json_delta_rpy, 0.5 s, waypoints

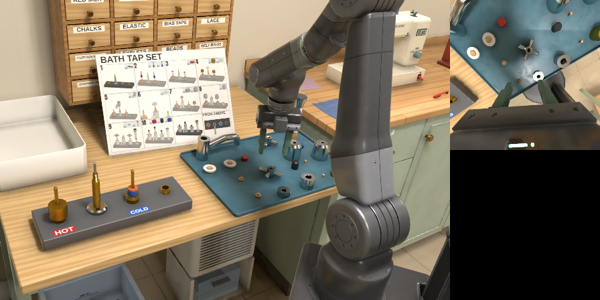R 308 -319 134, 0 1 -100, -94 -33 -1, 54. Camera 158 769 760, 22 -83 -51, -95 -30 9

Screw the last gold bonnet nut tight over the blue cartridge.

{"arm": {"position": {"x": -144.0, "y": -130.5, "z": -32.2}, "rotation": {"roll": -0.4, "pitch": 0.3, "yaw": 22.9}}}
